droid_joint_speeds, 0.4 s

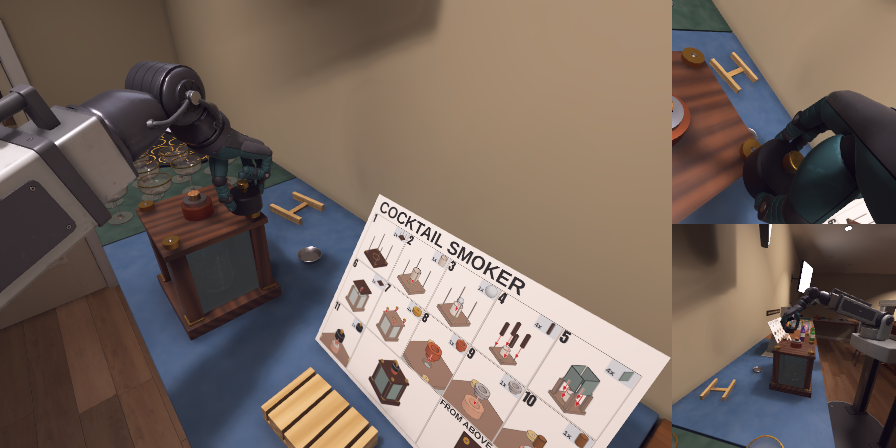R joints -9 104 32 0 -67 -1, 648 113 1131, 1 -1 -100, 99 17 1, 48, tips 16 15 122, 24 78 123, 7 78 123, -8 28 65, -16 31 56. Torso joints 706. Base. Camera 293 -368 1457, 65 52 -56, 61 -79 -2

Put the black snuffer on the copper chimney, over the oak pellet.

[-0.41, 0.13, 0.029, -0.26, -0.15, 0.42, 0.64, 0.000, 0.000, 0.000, 0.000, 0.000, 0.000, 0.000, 0.000, 0.000, 0.000, 0.000, 0.000, 0.000, 0.000, 0.000, 0.000, 0.000, 0.000, 0.000]
